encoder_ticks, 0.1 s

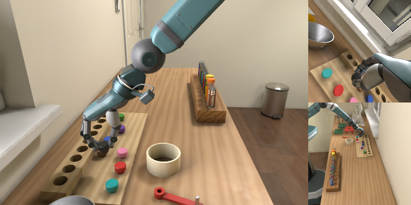R joints -35 50 85 7 0, 604 400 87, 1 0 -100, 82 57 1, 18, tips 15 31 124, 24 65 125, 6 64 125. Torso joints 687. Base. Camera 257 750 394, 46 -80 -39, -87 -50 -1
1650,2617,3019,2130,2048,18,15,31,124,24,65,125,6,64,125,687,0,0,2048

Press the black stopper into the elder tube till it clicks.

1690,2547,3116,2109,2045,4,17,44,120,23,57,123,6,57,123,687,0,0,2048
